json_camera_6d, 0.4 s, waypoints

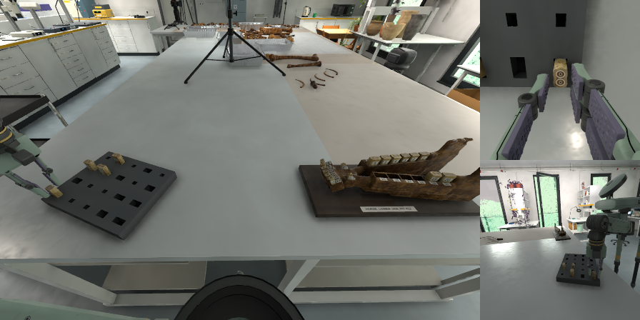R -533 69 486, 0 73 68, -35 64 -68, 26. Base. Head -1 43. Camera 451, 0 -73 -68
{"arm": {"position": [-0.533, 0.069, 0.486], "rotation": [0.937, 0.240, -0.255, -0.350, 0.641, -0.684], "gripper": 0.026}, "base": [0.000, 0.000, 0.000], "head": [-0.009, 0.750]}

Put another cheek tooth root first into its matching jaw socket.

{"arm": {"position": [-0.533, 0.075, 0.491], "rotation": [0.937, 0.240, -0.255, -0.350, 0.641, -0.683], "gripper": 0.026}, "base": [0.000, 0.000, 0.000], "head": [-0.009, 0.750]}
